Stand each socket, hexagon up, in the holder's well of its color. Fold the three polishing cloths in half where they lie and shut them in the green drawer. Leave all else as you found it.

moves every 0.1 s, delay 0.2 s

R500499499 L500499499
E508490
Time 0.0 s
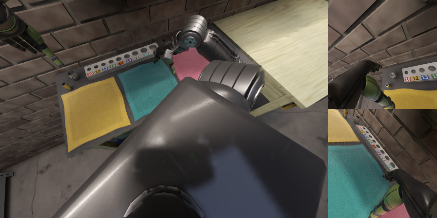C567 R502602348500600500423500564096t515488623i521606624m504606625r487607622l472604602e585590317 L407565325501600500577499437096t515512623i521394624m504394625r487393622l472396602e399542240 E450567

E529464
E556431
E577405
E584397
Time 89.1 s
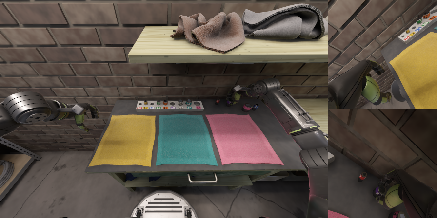C545 R603611376500600509499491600021t515528624i524564626m506563625r490540560l479540554e618581274 L419597323500600500501500400060t515491624i524416625m506416625r490460566l478461560e368553240 E500545

R499488497
R498481496r499501498l500501498
R497478495
R493482493
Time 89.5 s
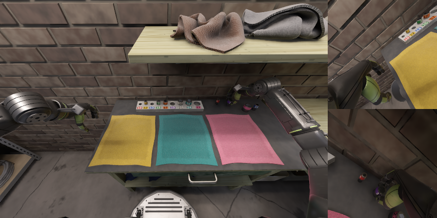C545 R603609375500600509499491600021t515528624i524564626m506563625r490541557l478541552e618580274 L419597323500600500501500400060t515491624i524416625m506416625r490460566l478461560e368553240 E500545

R487489490r500502499
R483494487
R481495486e505498494
R479496486
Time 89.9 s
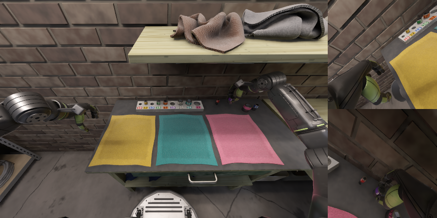C545 R600602373500600509499491600021t515528624i524564626m506563625r490542556l478542551e619579274 L419597323500600500501500400060t515491624i524416625m506416625r490460566l478461560e368553240 E500545

R477496488
R475497490
R473498494
R471499496
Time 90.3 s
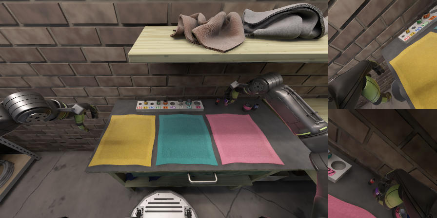C545 R590600367500600509500491600021t515528624i524564626m506563625r490543555l478542551e620579272 L419597323500600500501500400060t515491624i524416625m506416625r490460566l478461560e368553240 E500545

R470498496
R469498496
R469499496
R467499496
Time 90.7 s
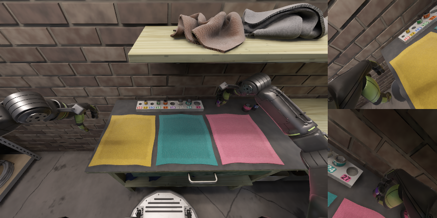C545 R577600365500600509500491600021t515528624i524564626m506563625r490543555l478542551e616581276 L419597323500600500501500400060t515491624i524416625m506416625r490460566l478461560e368553240 E500545

R467498495
R467498495
R467499496
R467499496
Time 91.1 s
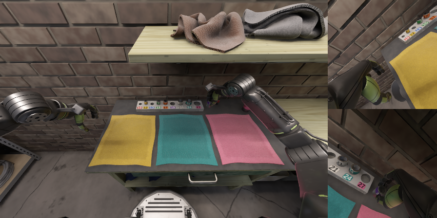C545 R564600363500600509499491600021t515528624i524564626m506563625r490543555l478542551e612583281 L419597323500600500501500400060t515491624i524416625m506416625r490460566l478461560e368553240 E500545

R467498497
R469498498
R469499498e481500515
R470499499
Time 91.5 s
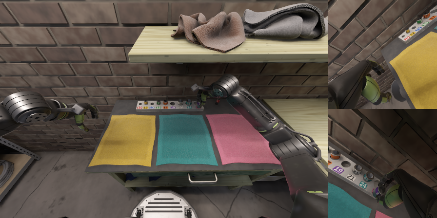C545 R550600362500600509500491600021t515528624i524564626m506563625r490543555l478542551e604586287 L419597323500600500501500400060t515491624i524416625m506416625r490460566l478461560e368553240 E500545

R471498500
R472499500
R473499500
R474498500m500494498
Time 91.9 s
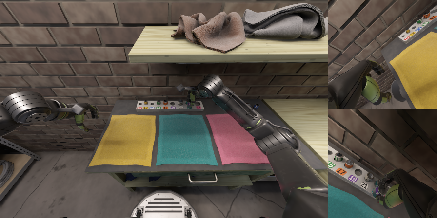C545 R536600362500600509499491600021t515528624i524564626m506563625r490543555l478542551e595586293 L419597323500600500501500400060t515491624i524416625m506416625r490460566l478461560e369553240 E500545

R475498500
R477499502
R481500508
R484502512
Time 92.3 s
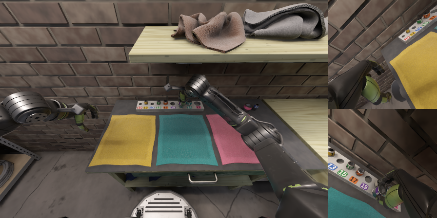C545 R524600362500600509499491600021t515528624i524564626m506563625r490543555l478542551e586586298 L419597323500600500501500400060t515491624i524416625m506416625r490460566l478461560e369553240 E500545

R485503513
R488502514
R493504515
R498505513
